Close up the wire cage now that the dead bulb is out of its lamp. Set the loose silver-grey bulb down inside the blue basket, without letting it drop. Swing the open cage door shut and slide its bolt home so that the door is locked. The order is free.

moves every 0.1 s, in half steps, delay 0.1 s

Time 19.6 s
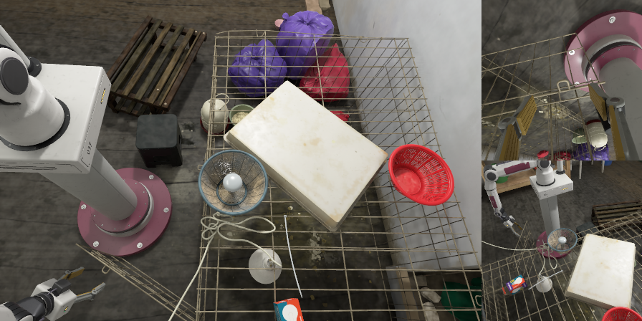C564 R390763258522591536414500552084

R523574538
R517558530
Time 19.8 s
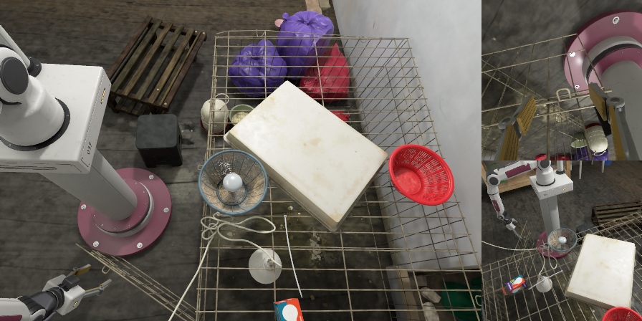C564 R392770261521591536414500551084

R510538517
hold
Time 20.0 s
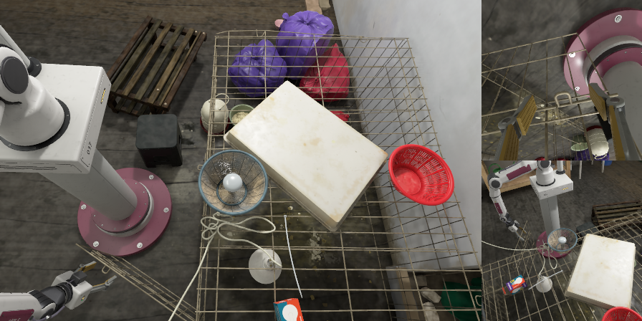C564 R393775264520591535414500551084

R502508503
hold
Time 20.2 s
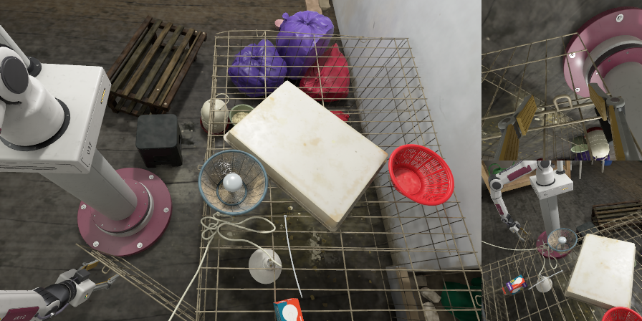C564 R394776264520591535414500551084

hold
hold
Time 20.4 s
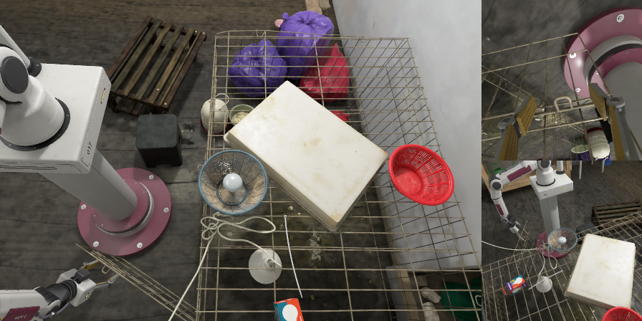C564 R394776264520591535414500551084

R500500500500500500460
R500500500500500500460
R500500500500500500460
hold
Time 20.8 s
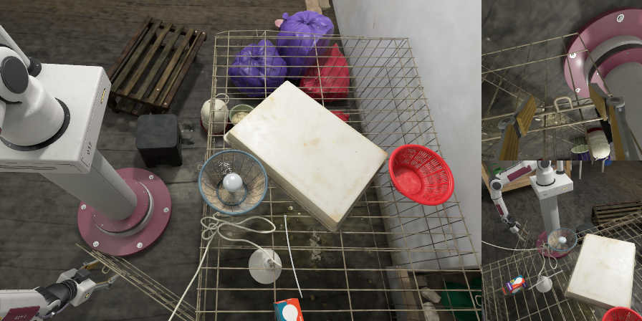C564 R394776264520591535414500551083

R500500500500500500460
R500500500500500500466
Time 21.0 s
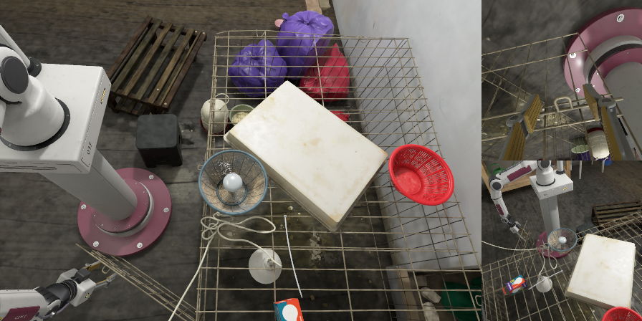C564 R394776264520591535414500551042

hold
hold
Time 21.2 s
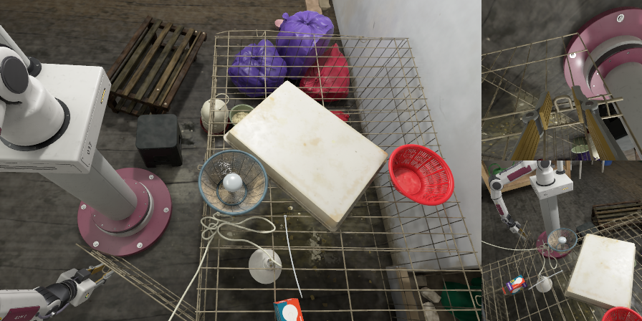C564 R394777265520591535414500551026

hold
R500500500500500500494
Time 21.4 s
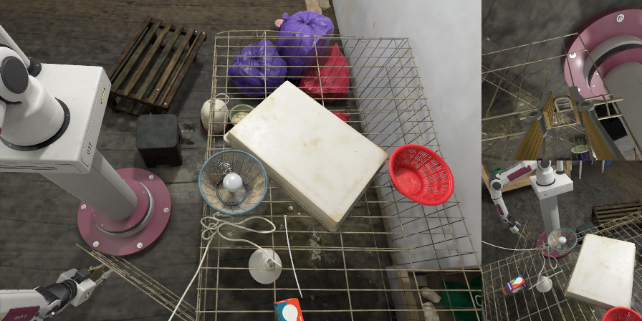C564 R394777264520591535414500551026

hold
hold
R511500519499506498500
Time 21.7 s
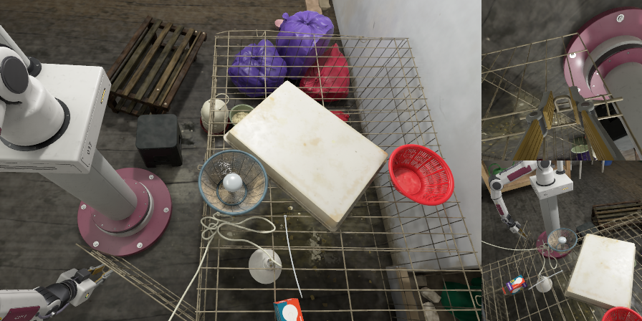C564 R394777264520591535414500551025

R521500539499512498500
R530500555500518500500
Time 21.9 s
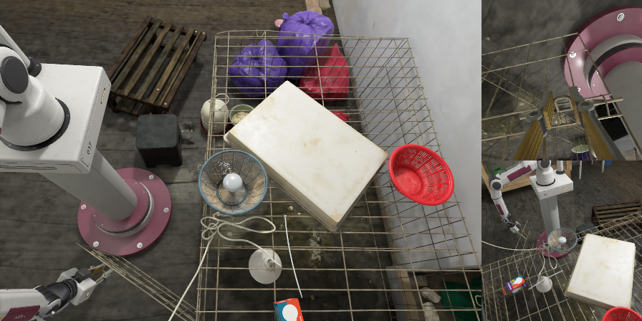C564 R395777267522591534415500553025

R534500557500520500500
R537500557503520500500
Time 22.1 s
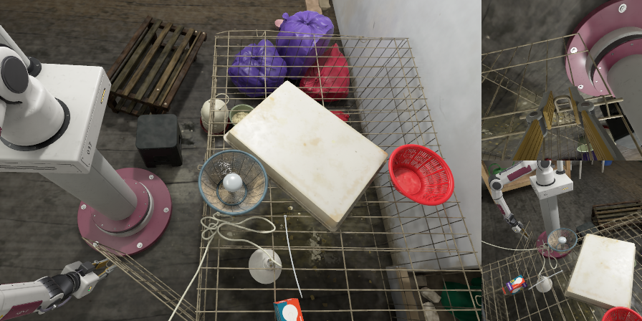C564 R397777271524592532418501557025

R537500557503520500500
R539500556503520500500
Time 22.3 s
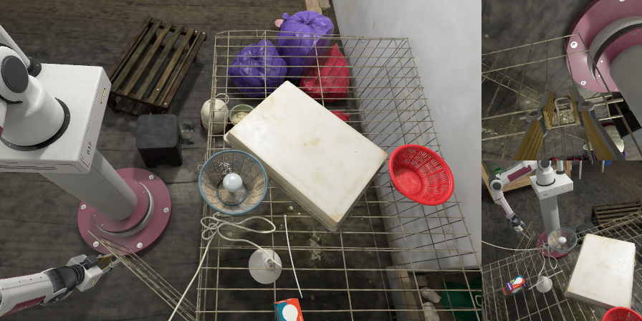C564 R400777276525592531421501562025

R541500556502522499500
R543498555502522499500
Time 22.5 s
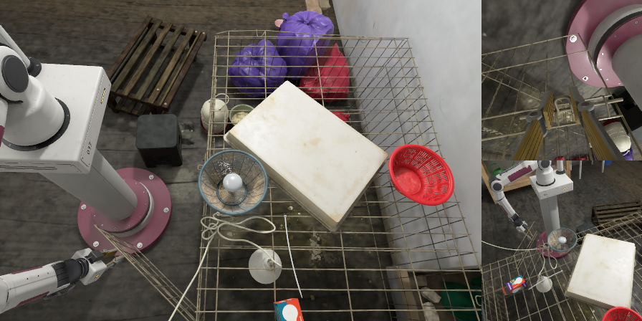C564 R403777280527592530425501566025

R546498556502520499500
R550498558503522500500
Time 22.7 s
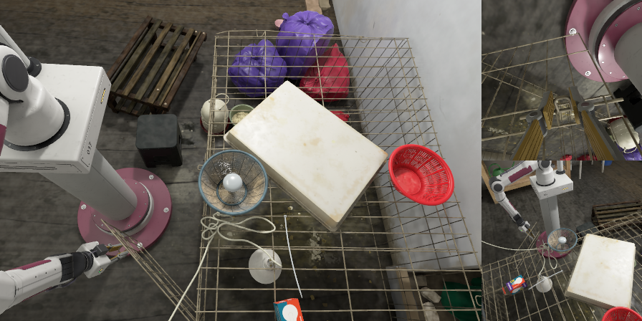C564 R405777284529592528428501570025

R557498560503524500500
R562498564502526499500
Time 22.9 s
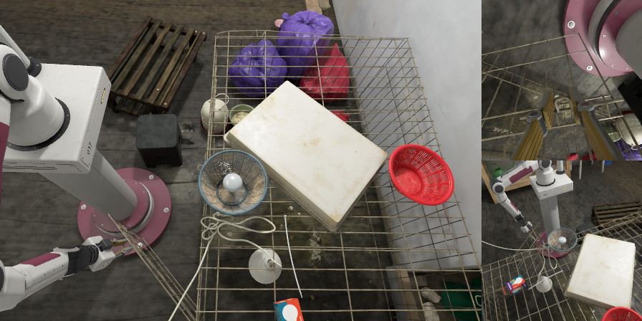C564 R411777290530591527434500575025

R575498569500530500500
R589498576500534500500
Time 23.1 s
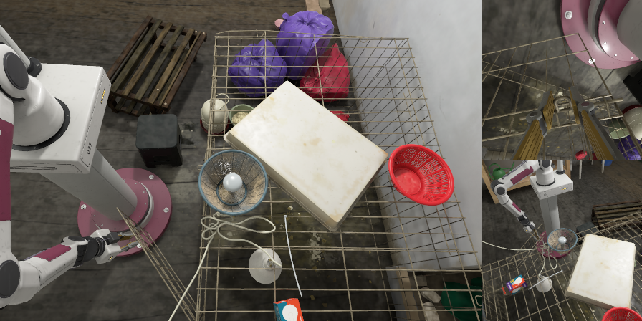C564 R416777295533591524440500580025

R600498578500536500500
R603498573502538499500
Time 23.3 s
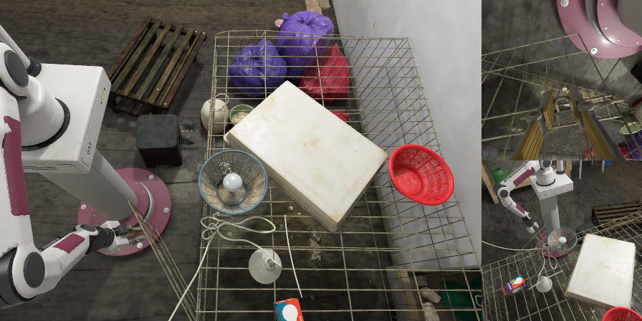C564 R424777301534592520448501586025

R603498566502536499500
R603498559502534499500
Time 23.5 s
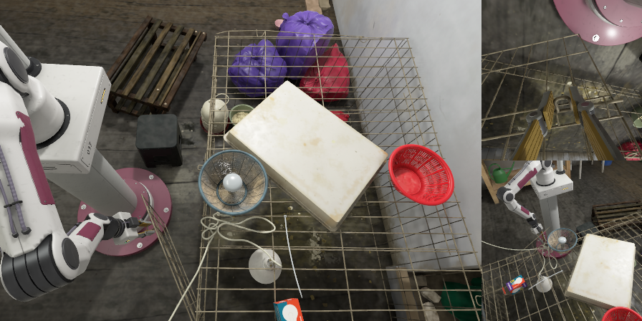C564 R432777307536592516458501591025

R604498553502534499500
R607500548502534499500
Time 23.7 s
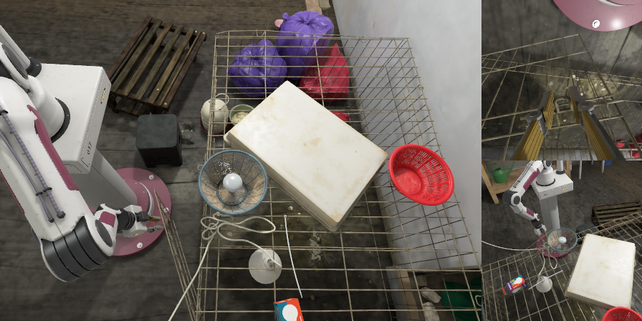C564 R440777311538592513467501594025

R609500544502534499500
R614500537502534499500
